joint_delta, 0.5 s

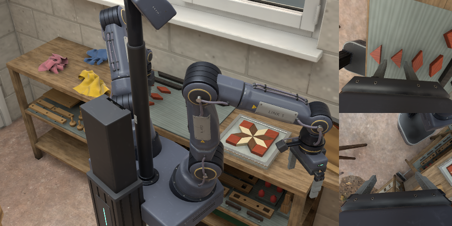R joints 47 -18 -5 108 -14 74 -24, 180 -471 302, -1 0 -100, 44 90 0, 110. L joints 41 26 2 107 -27 38 -90, 349 458 63, -1 0 -100, 94 33 -1, 47. Torso joints 491. Base. Camera -657 -836 1174, 53 60 -60, 73 -68 -3

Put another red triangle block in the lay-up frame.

L502539488498486462511501 B500500500
